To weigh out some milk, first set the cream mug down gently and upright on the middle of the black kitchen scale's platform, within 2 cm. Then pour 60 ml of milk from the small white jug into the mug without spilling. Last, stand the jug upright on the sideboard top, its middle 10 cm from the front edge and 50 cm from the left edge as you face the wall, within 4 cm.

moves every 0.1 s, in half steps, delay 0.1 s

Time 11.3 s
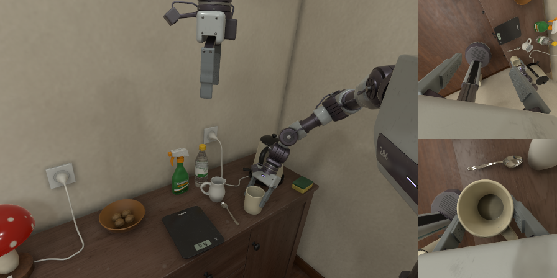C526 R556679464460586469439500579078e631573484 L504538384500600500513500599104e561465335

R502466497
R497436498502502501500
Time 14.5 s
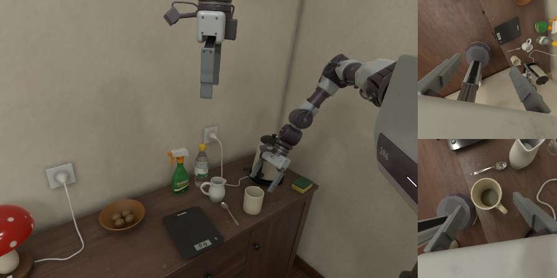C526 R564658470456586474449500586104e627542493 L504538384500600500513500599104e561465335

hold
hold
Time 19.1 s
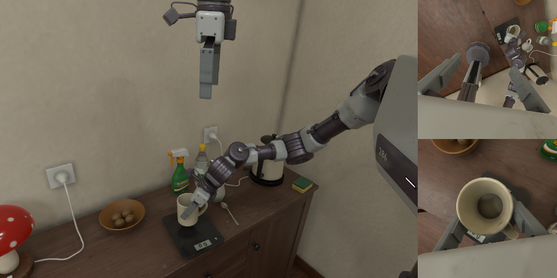C526 R489666433451586513526500597078e586604450 L504538384500600500513500599104e562465335

R507514498
R511530496502500501500
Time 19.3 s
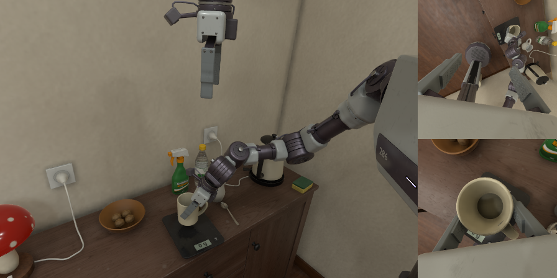C526 R489666433451586513526500597078e586604450 L505538384500600500513500599104e562465335

R512536494
R510528497
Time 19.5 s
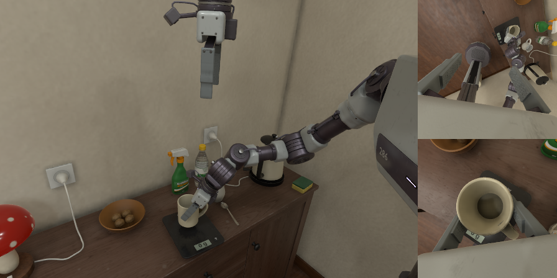C526 R489669433451586513526500597078e586604450 L504538384500600500513500599104e561465335

R505518497
R504514498
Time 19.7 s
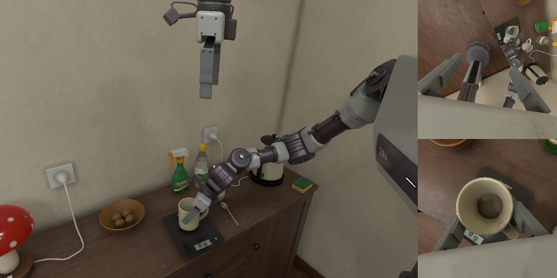C526 R490672433451586513526500597078e587605450 L504538384500600500513500599104e561465335

hold
R502502497500500500526
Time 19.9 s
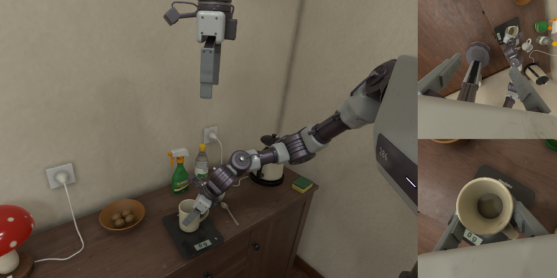C526 R490674433451586513526500597078e587605450 L504538384500600500513500599104e561465335

hold
hold
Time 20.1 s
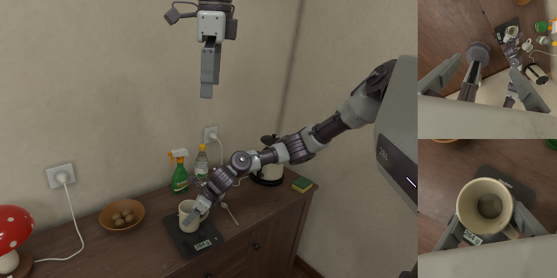C526 R490674433450586513526500597078e587605450 L505538384500600500513500599104e561465335

R501498498
hold
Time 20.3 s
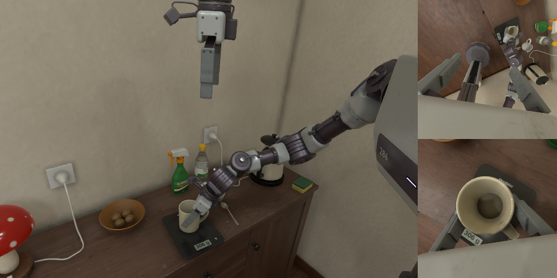C526 R490675433451586513526500597091e587605450 L504538384500600500513500599104e561465335

hold
hold
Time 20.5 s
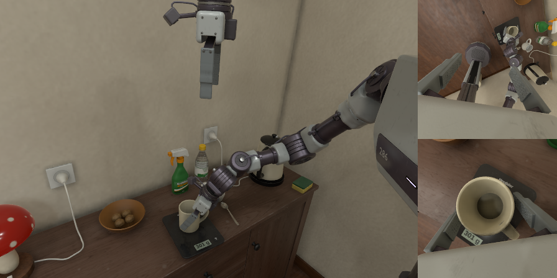C526 R490675433451586513526500597104e587605450 L504538384500600500513500599104e561465335

hold
R512480494e508504499
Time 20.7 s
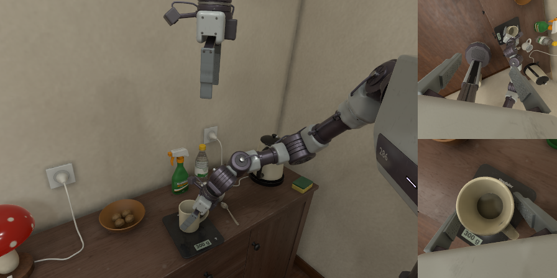C526 R490675433451586513526500597104e587605450 L504538384500600500513500599104e561465335

R525458491e520506503
R540430488
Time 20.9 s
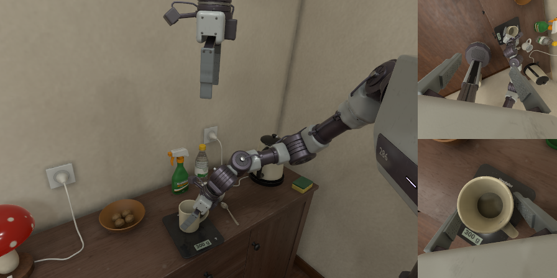C526 R491673432451586513526500597104e587605450 L504538384500600500513500599104e561465335

R546418490500504503496
R543422506502514507500
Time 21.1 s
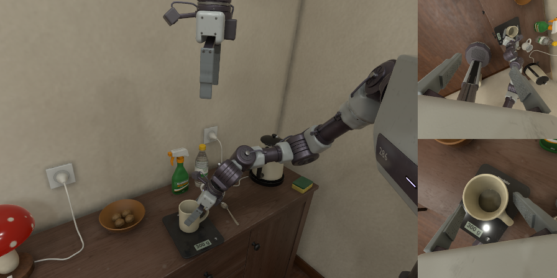C526 R495666431451586513526500597104e591606451 L504538384500600500513500599104e561465335

R534440524504528511493
R522462537507536513500
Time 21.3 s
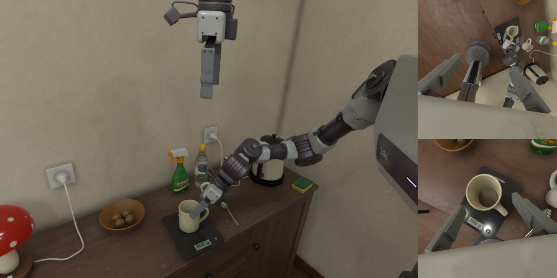C526 R499659432449584516531500595099e594607451 L505538384500600500513500599104e561465335

R512476540508538516496
R509486543509538515500
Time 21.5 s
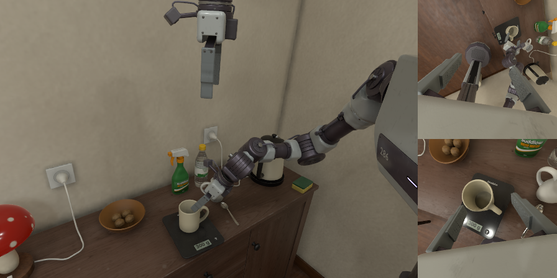C526 R501656436448582525542500591095e597606453 L505538384500600500513500599104e561465335

R511488544509538515500
R513490541512538514500
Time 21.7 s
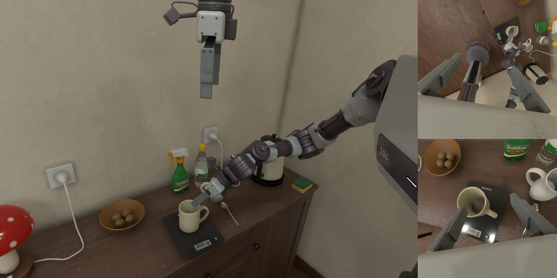C526 R501655440447578533554500584092e597603457 L504538384500600500513500599104e561465335

R517494539512538514496
R523498539512538514500
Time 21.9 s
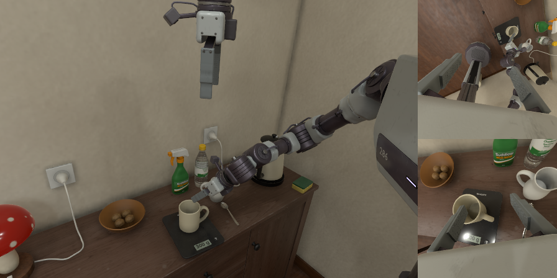C526 R503654444449574543564500577091e594599462 L504538384500600500513500599104e561465335

R527502537513538513500
R528504535514538511500
